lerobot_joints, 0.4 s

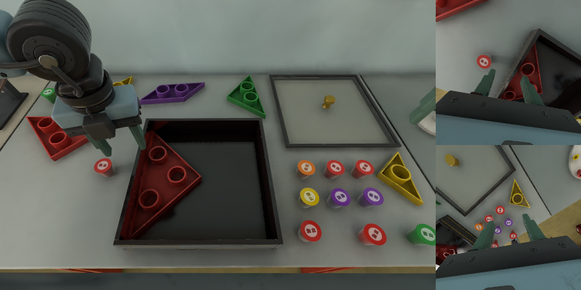R joints 146 70 -95 118 -75 102 -106, 425 -350 177, 0 0 -100, -43 -90 1, 60. L joints 140 45 -104 120 -80 82 -93, 441 183 89, 0 -1 -100, 25 -97 0, 55. Torso joints 330. Base. Head 0 55. Camera 211 0 419, 58 0 -82, 0 -100 0
{"right_j1.pos": 145.9, "right_j2.pos": 70.2, "right_j3.pos": -94.8, "right_j4.pos": 117.9, "right_j5.pos": -74.7, "right_j6.pos": 101.9, "right_j7.pos": -105.8, "right_grip.pos": 54, "left_j1.pos": 139.8, "left_j2.pos": 44.9, "left_j3.pos": -104.3, "left_j4.pos": 119.9, "left_j5.pos": -79.8, "left_j6.pos": 82.2, "left_j7.pos": -92.9, "left_grip.pos": 50, "t1.pos": 329.6, "forward.pos": 0.0, "left.pos": 0.0, "turn_left.pos": 0.0, "pan.pos": 0.1, "tilt.pos": 54.9}

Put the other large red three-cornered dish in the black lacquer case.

{"right_j1.pos": 145.9, "right_j2.pos": 70.2, "right_j3.pos": -94.8, "right_j4.pos": 117.9, "right_j5.pos": -74.7, "right_j6.pos": 101.9, "right_j7.pos": -105.8, "right_grip.pos": 54, "left_j1.pos": 139.0, "left_j2.pos": 56.7, "left_j3.pos": -105.8, "left_j4.pos": 114.5, "left_j5.pos": -82.5, "left_j6.pos": 84.6, "left_j7.pos": -95.5, "left_grip.pos": 50, "t1.pos": 329.8, "forward.pos": -0.1, "left.pos": 0.0, "turn_left.pos": 0.0, "pan.pos": 0.0, "tilt.pos": 54.8}
